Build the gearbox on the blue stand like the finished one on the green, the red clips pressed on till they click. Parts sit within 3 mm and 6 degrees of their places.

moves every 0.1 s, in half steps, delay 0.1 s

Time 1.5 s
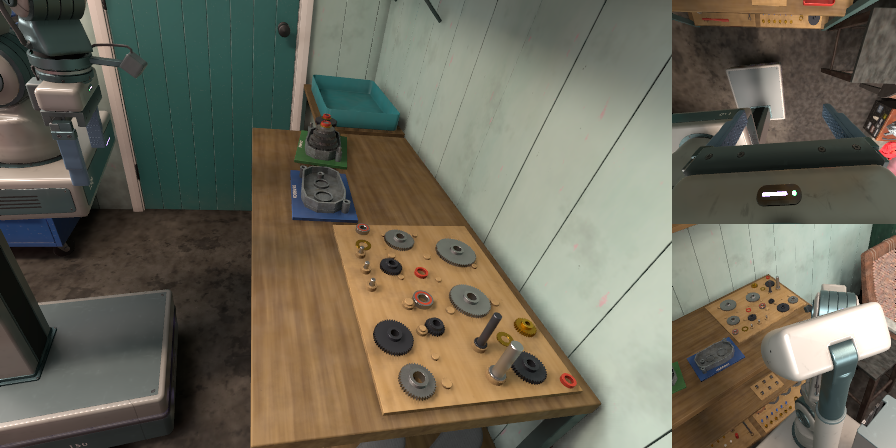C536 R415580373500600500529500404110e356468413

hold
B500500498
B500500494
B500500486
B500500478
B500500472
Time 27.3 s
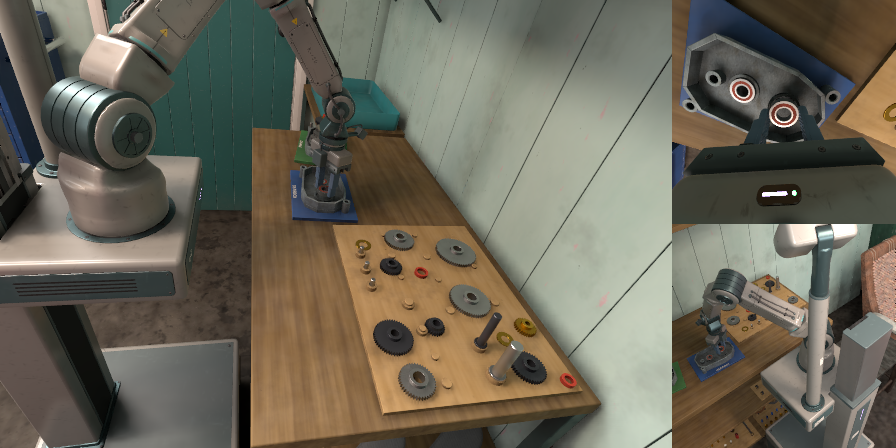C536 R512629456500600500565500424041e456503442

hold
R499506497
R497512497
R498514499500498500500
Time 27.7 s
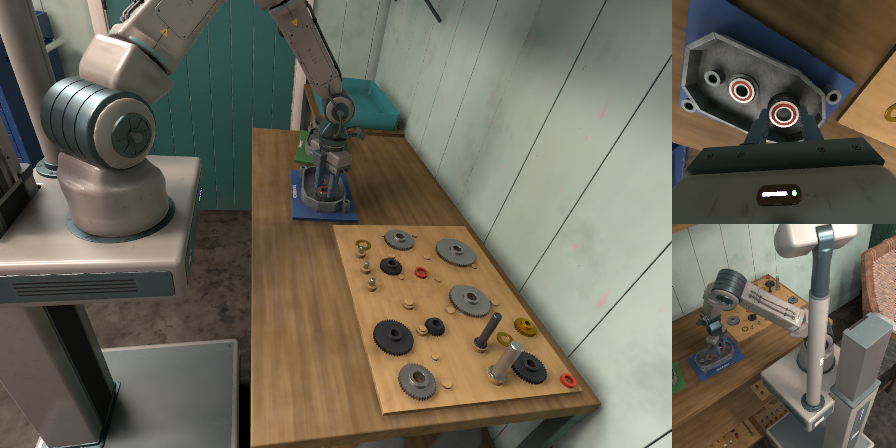C536 R511630455500600500565500424041e457504442

R500512500
hold
R500504500
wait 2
R500504500500500500510
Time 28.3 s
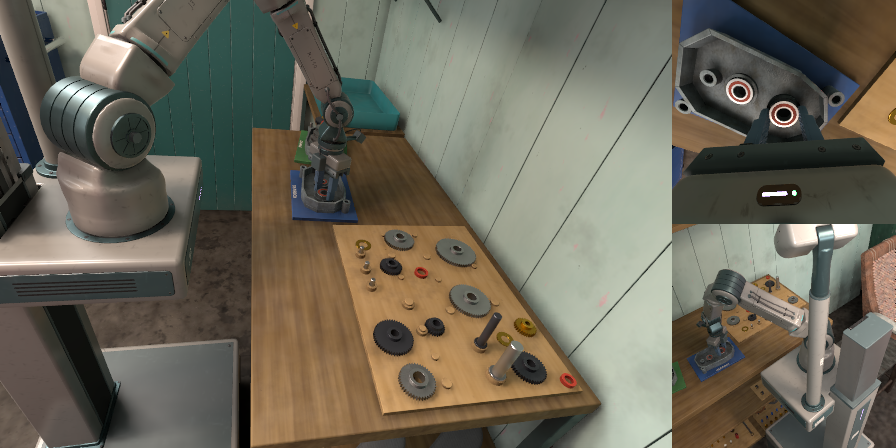C536 R511632455500600500566500425041e457504442

hold
hold
hold
R500494500
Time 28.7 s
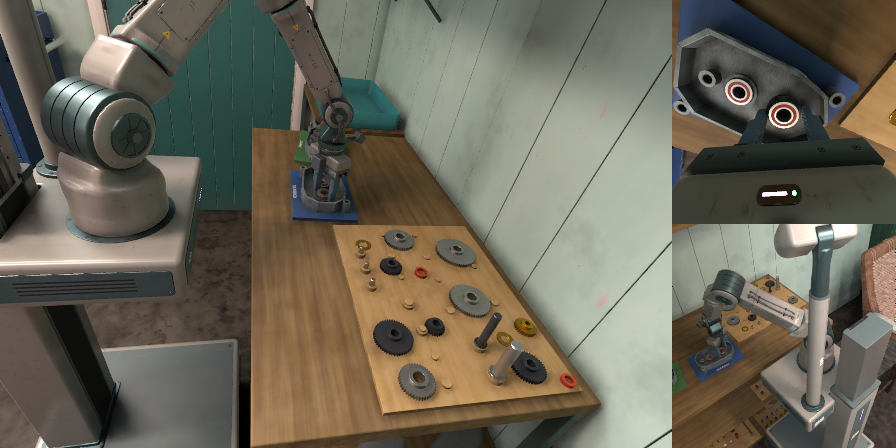C536 R511632455500600500566500425051e458504442

R500482500
R500478500
R500484500
hold
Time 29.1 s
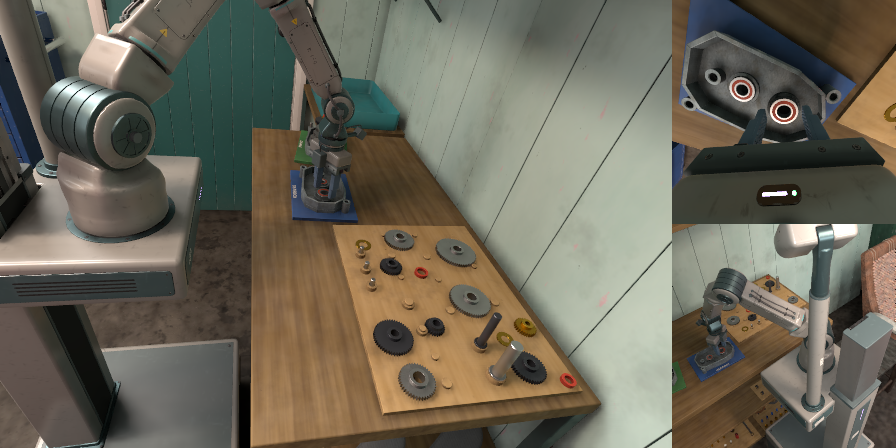C536 R511629455500600500566500425051e456503441

hold
R500500500500500500469
hold
hold
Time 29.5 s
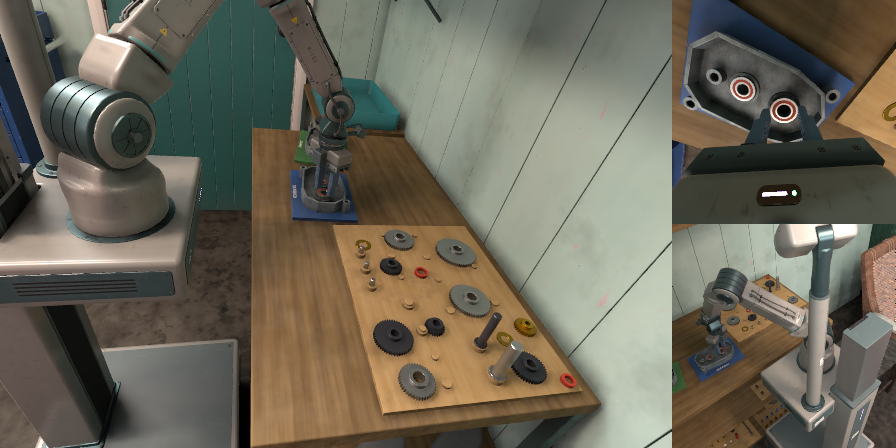C536 R511629455500600500566500425020e456502441

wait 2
R500504500
R500510500
R500518500
R501524498
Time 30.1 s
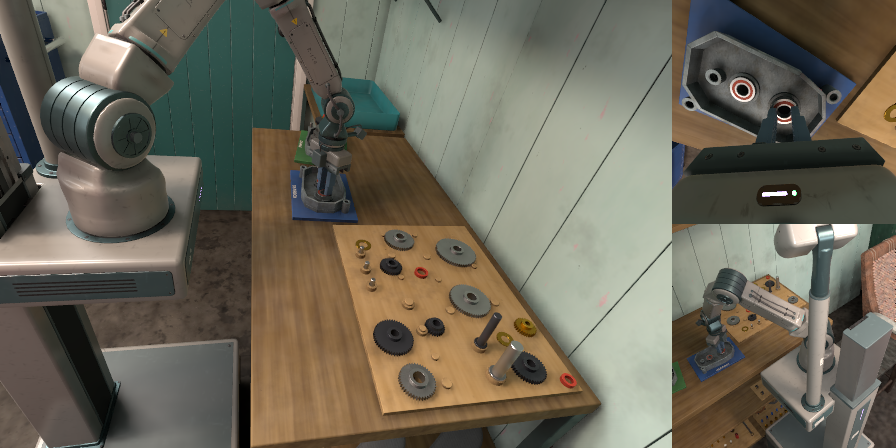C536 R511630456500600500566500425020e457503442

R501528498
R500532500
R500534500
hold
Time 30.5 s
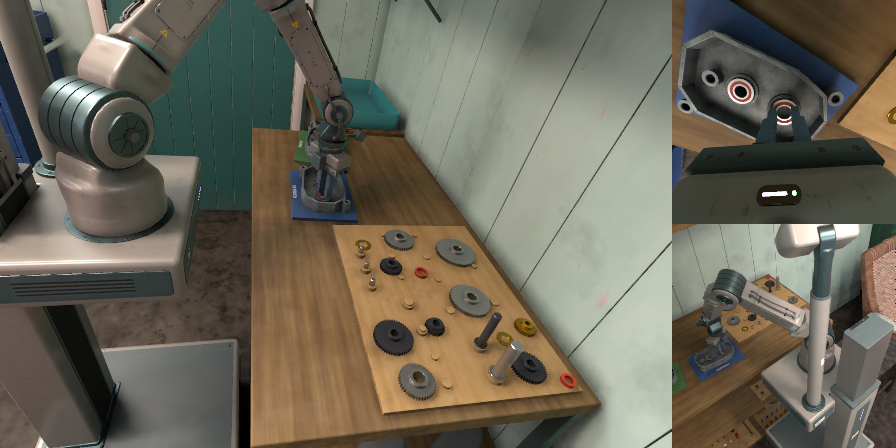C536 R511631456501600500566500425020e458504442

hold
R500516500
R501498498
R505482487500502500500
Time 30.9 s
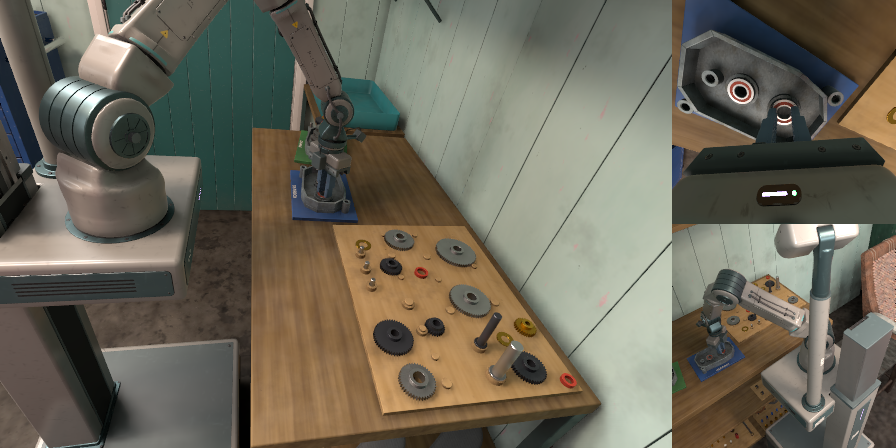C536 R512631455500600500566500425020e457504442

R512468470500506500503
R522470448500512500500e507478477
R535480428500518500500e520484474
R540488415500524500500e530490469
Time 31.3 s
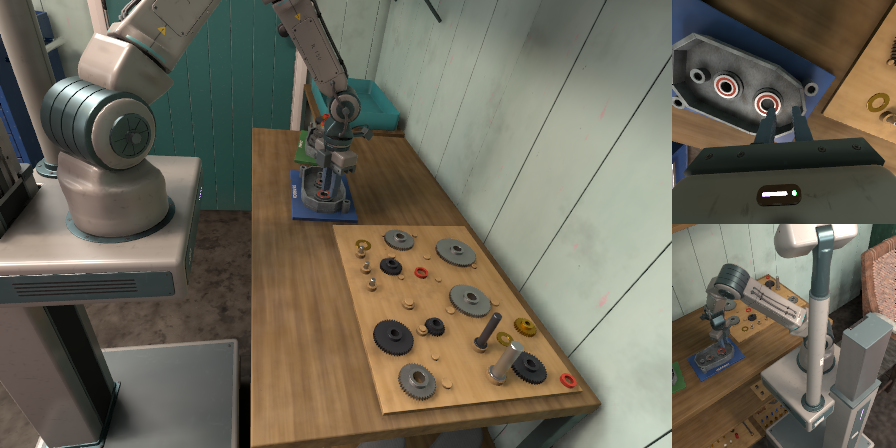C536 R516625445500600500560500420023e459500437

R542492411502526501500e535492469
R540494410500526500500
R540496410500528500500
R540496410500528500500
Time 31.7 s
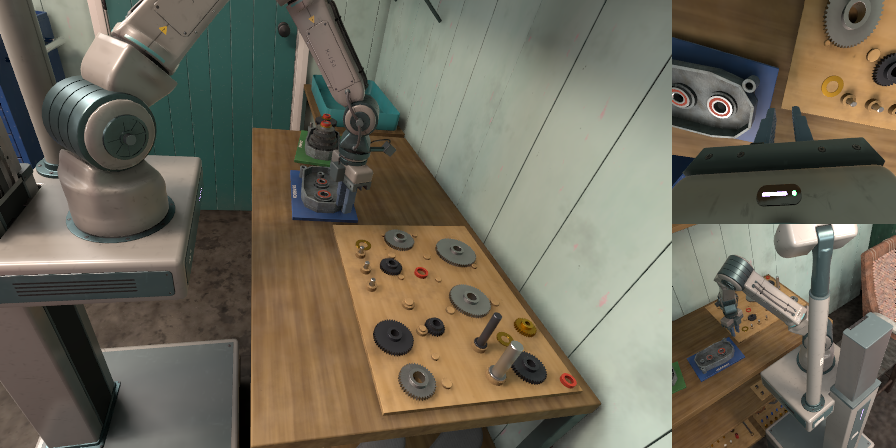C536 R525624426500600500542500409023e467498430

R542498411500526500500
R539502417500522500500
R533510427500518500500
R524518449498510499500e531518487
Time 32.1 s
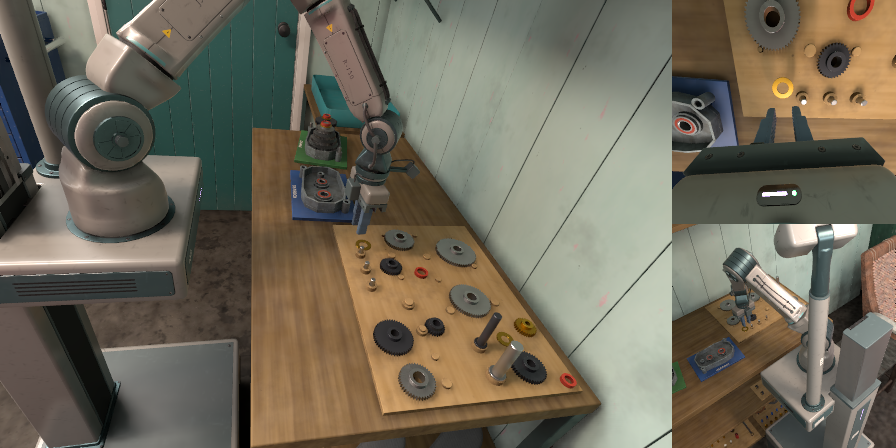C536 R533624408500600501526501403023e476500422

R514524471498504499500e525520497
R505518487e515514500
R502506496
hold
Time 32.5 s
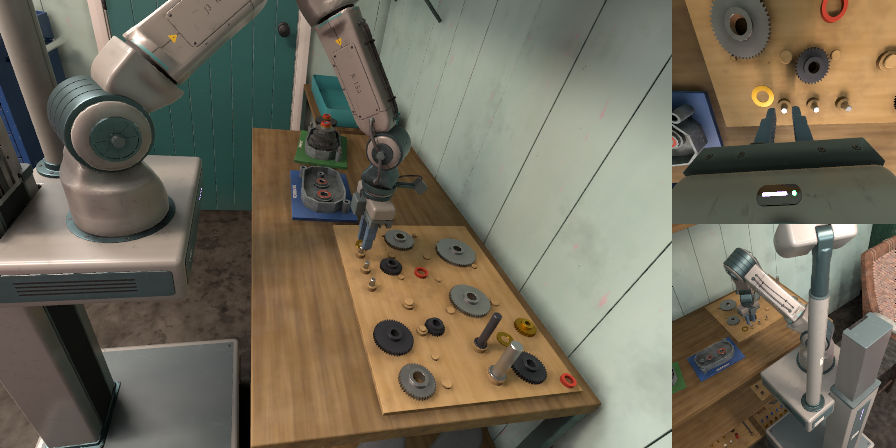C536 R535628404500600500524500403023e479503422

hold
R498516499
R496530498
R498528499
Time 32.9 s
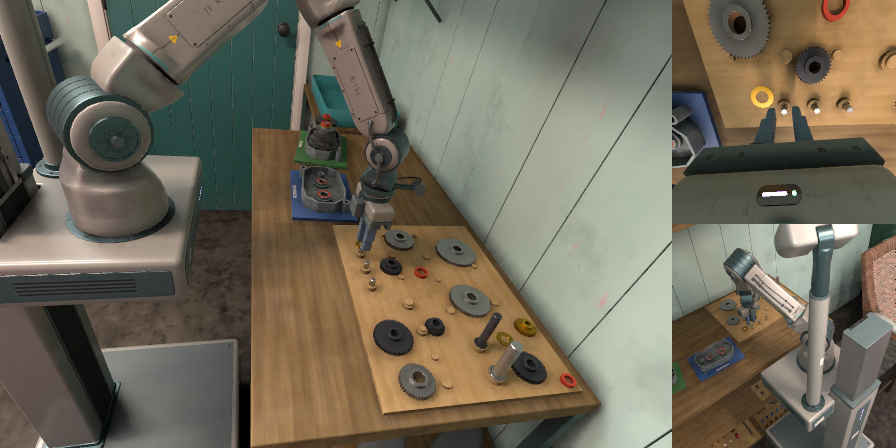C536 R534631404500600500524500403023e481504422

R499518502
R498510499
hold
R500500500
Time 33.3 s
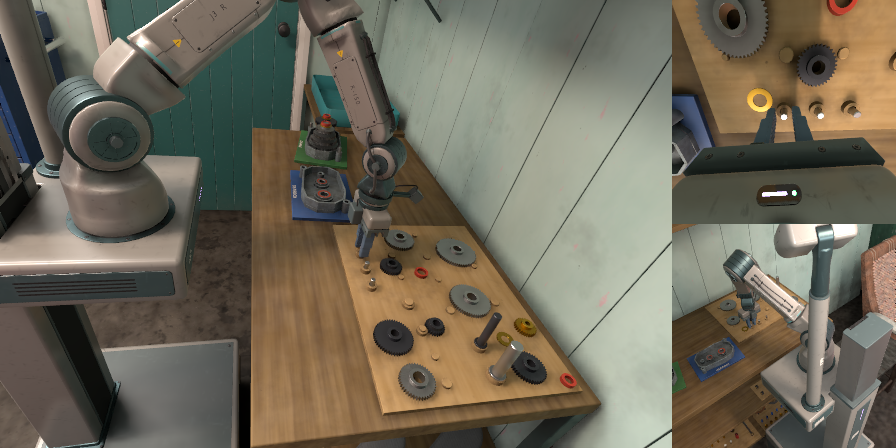C536 R534634404500600500524500403023e482505422

hold
R500500500500502500477
R500500500
hold
hold
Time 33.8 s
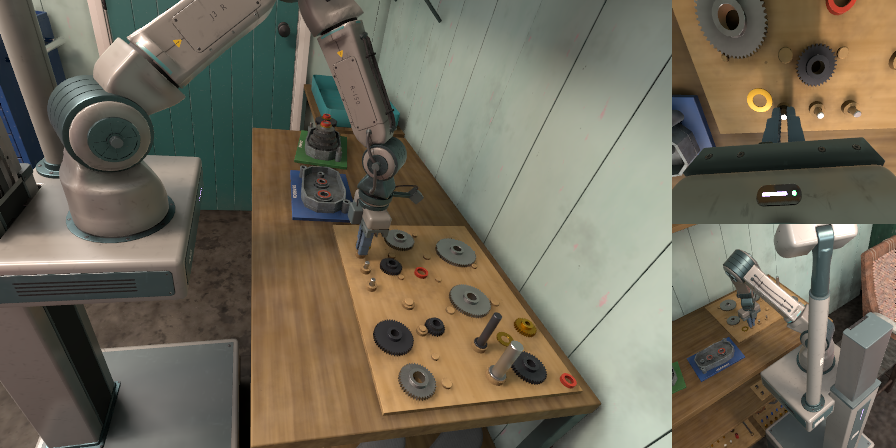C536 R534634404500600500524500403009e482506422

R500496500
R499476502500498500500
R495454511500496500500
R486446538500490500500
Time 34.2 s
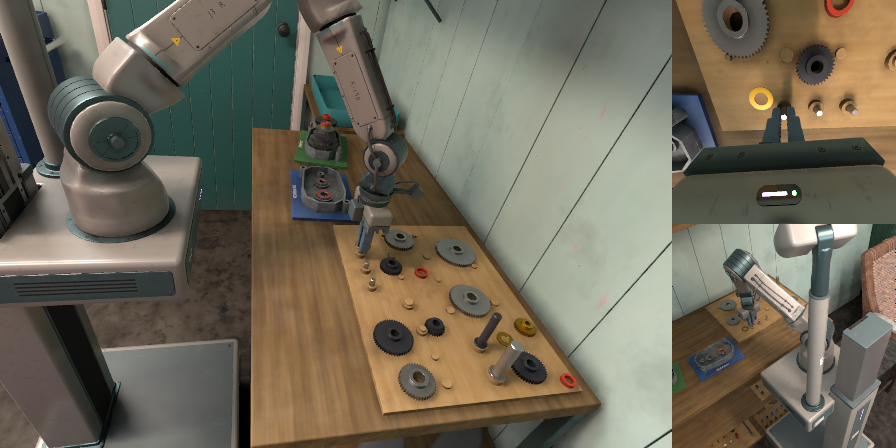C536 R534629405500600500525500403009e479502422

R476454568500482500500e446472525
R469472589500476500500e447484534
R467490599500472500500e454494537
R466498601500470500500e461500536
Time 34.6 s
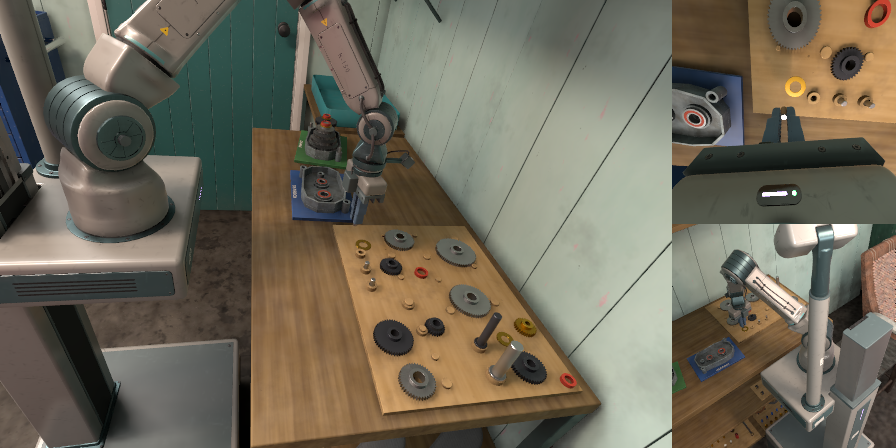C536 R528622422500600500541500409009e468498429

R465502600500468500500e464504535
R465502600502468501500e465506531
R465502600502466501500
R465502598500466500500
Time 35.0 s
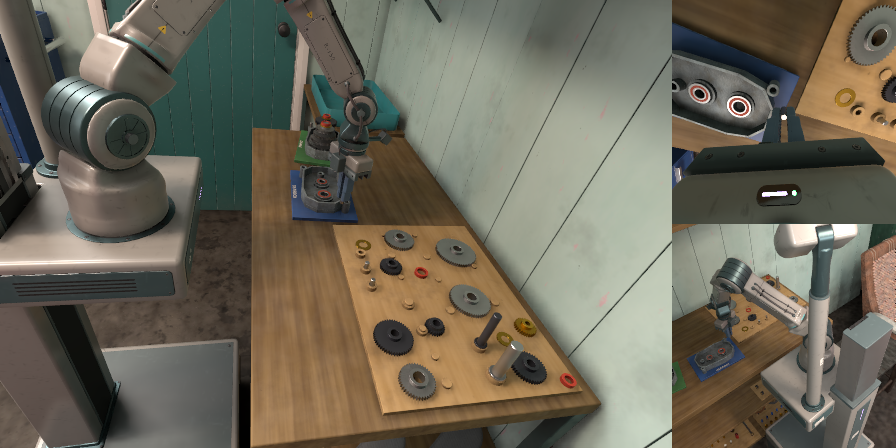C536 R520622444500600500562500421009e460499436

R467500599500468500500
R466500601502470501500
R465502598502472501500e470520535
R467502595500474500500
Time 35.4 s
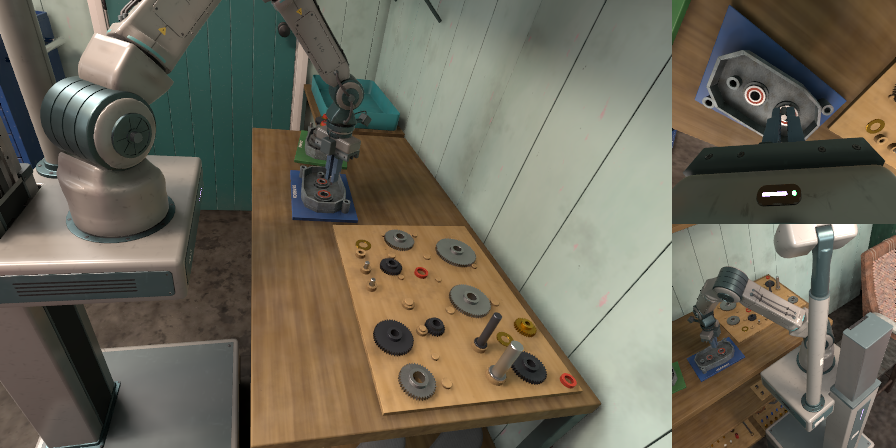C536 R513623466500600500578500437009e454503443

R470504587500478500500
R477510564500486500500
R487512542
R493508521503498499500
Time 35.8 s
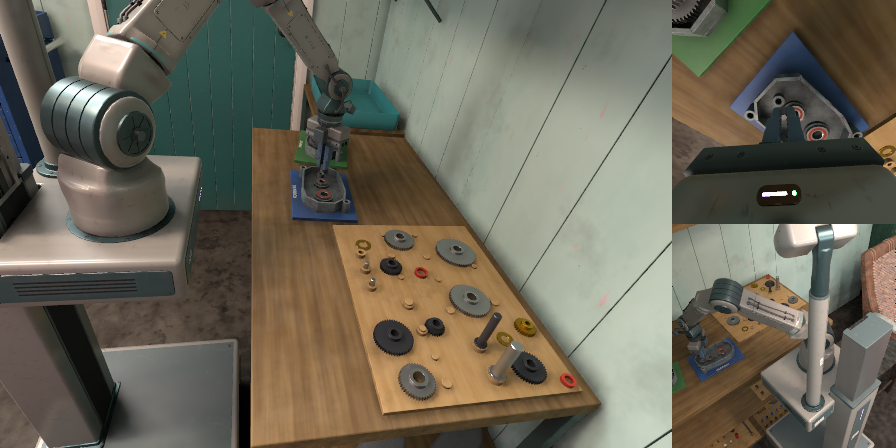C536 R509624480500600499584500446009e451506447

hold
R501500498500500500500
hold
hold
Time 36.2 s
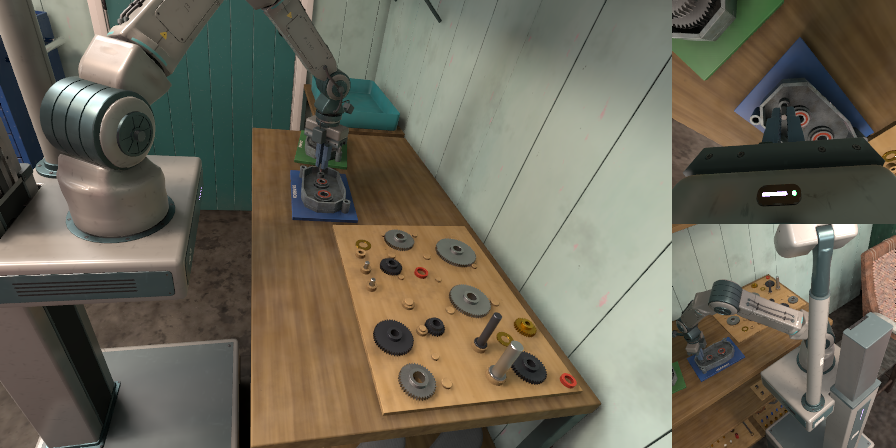C536 R508625481500600500585500447009e450508448

R503502499
R504504500
R502508501
R500510500
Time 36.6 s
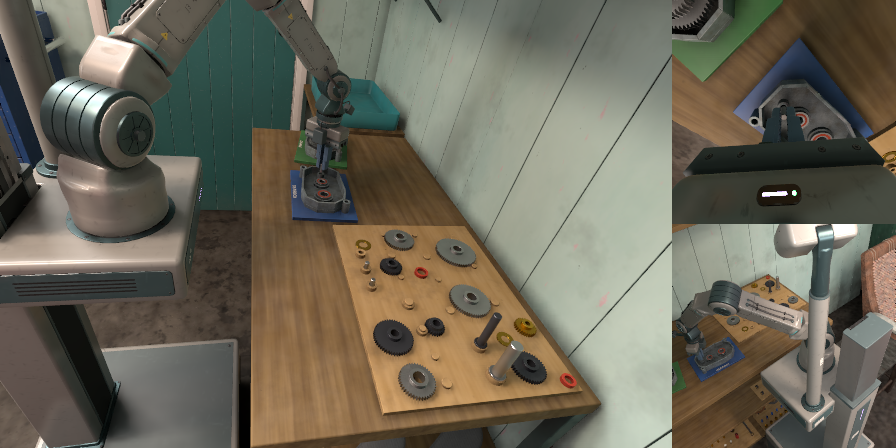C536 R509625481500600500585500447009e451508449

R500510500
R500512500
R500518500
R500528500
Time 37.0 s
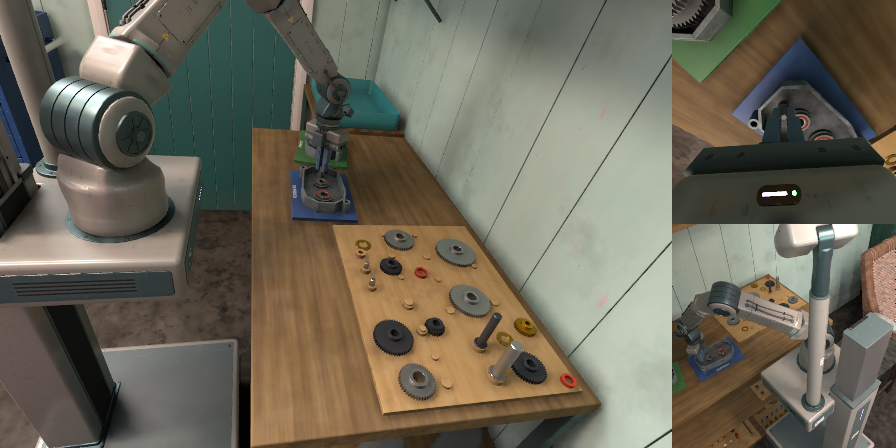C536 R508628481500600500585500447009e452510449

R500532500
R500536500
R500534500
hold
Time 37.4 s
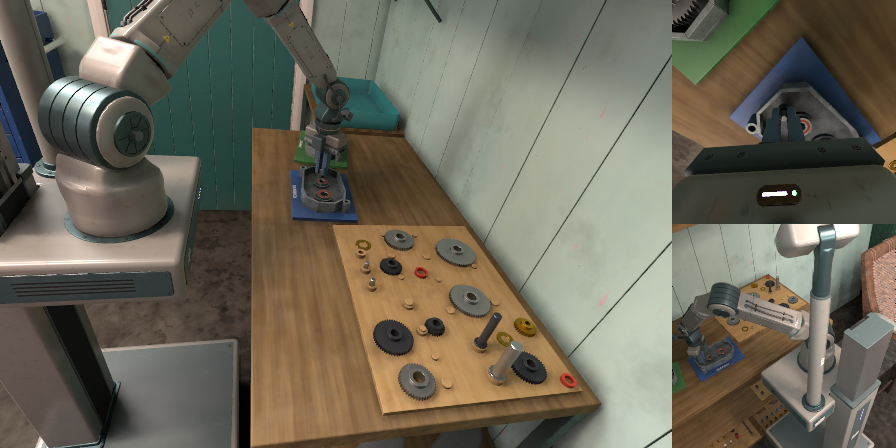C536 R509630481500600500585500447009e453511450

hold
R500514500
R500502500
R500498500
R500498500500500500510
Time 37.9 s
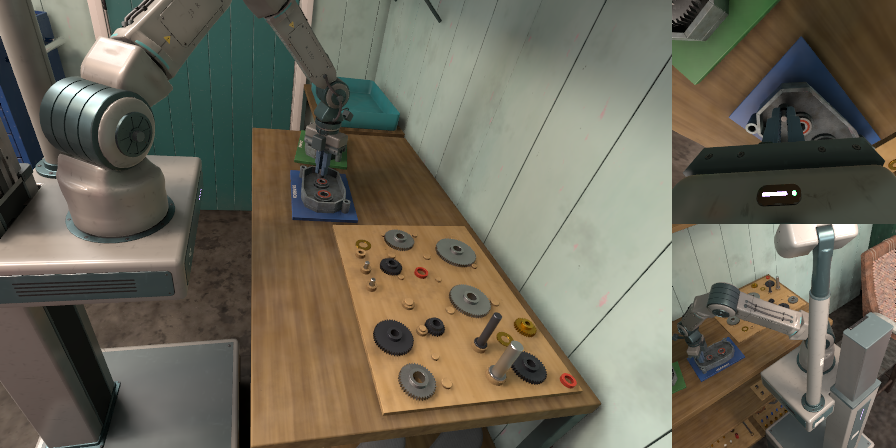C536 R509630481500600500585500447009e452511450

hold
hold
hold
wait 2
R500476496
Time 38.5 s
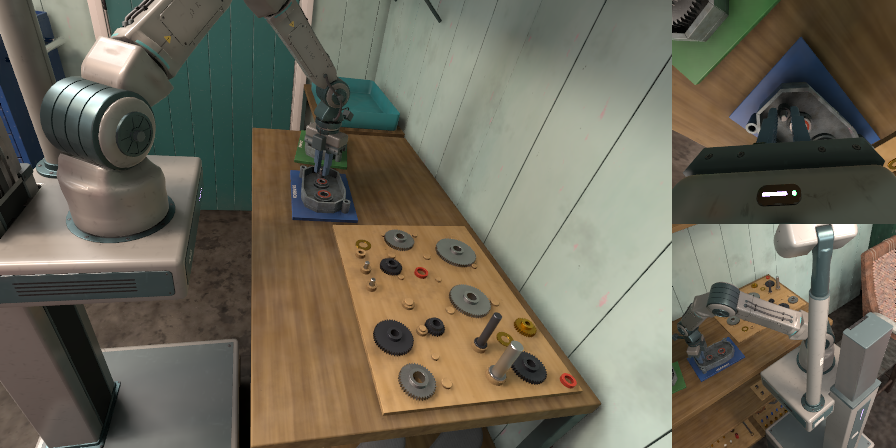C536 R509630482500600500585500447019e452511450

R504452486500502500505e485472485
R513448458500510500500e491464475
R524462428500518500500e505464467
R532482407500524500500e517468466
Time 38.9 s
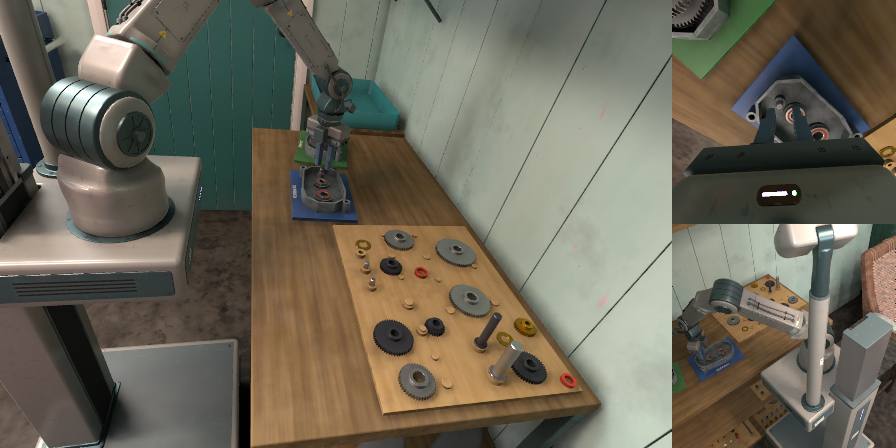C536 R509622478500600500583500444024e450506447

R534498399500528500500e527478468
R532506398500530500500e532486470
R532508398500532500500e532490470
R534508399500532500500e536492472
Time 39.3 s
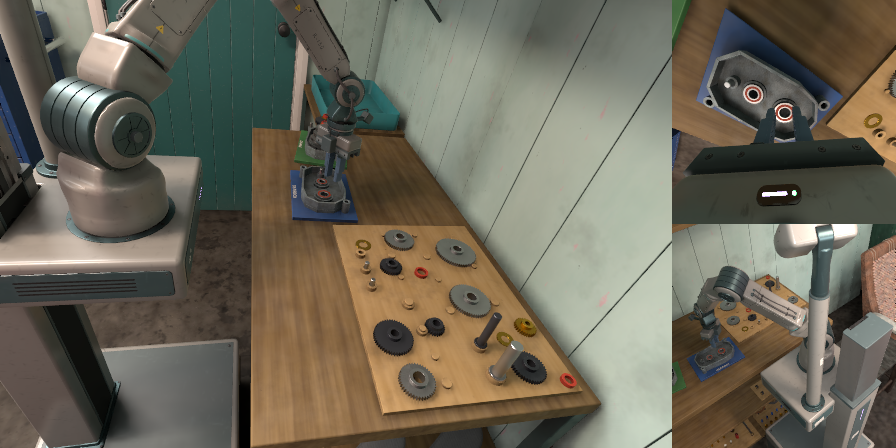C536 R517621454500600500568500427024e457499438

R534508399499532502500e538496472
R534508397500534500500
R532508398498534499500
R532506398498532499500
